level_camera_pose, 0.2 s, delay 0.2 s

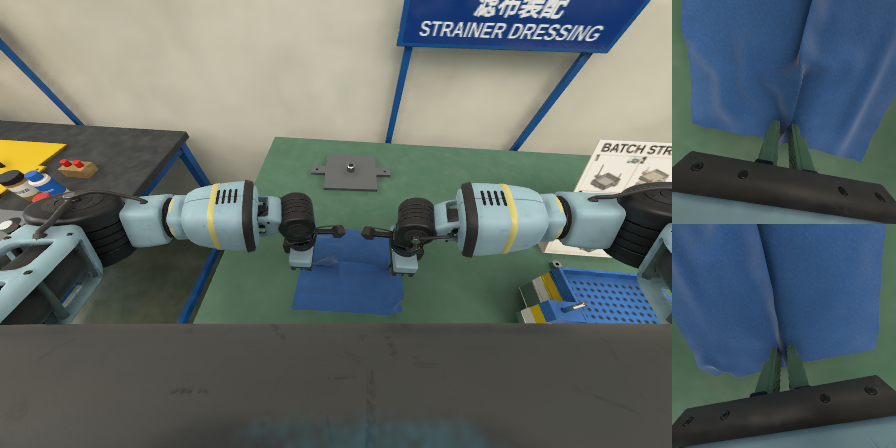R 153 555 254, 0 100 0, 6 0 100, 11. L -75 555 269, 1 100 1, -6 1 -100, 13. Base. Head 0 54. Camera 568, 0 81 58, 100 0 0
R538639314500600500506500600011 L481639317501600501494501400013 B500500500 E500500

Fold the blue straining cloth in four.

R538640313500600500506500600004 L481640317501600501494501400005
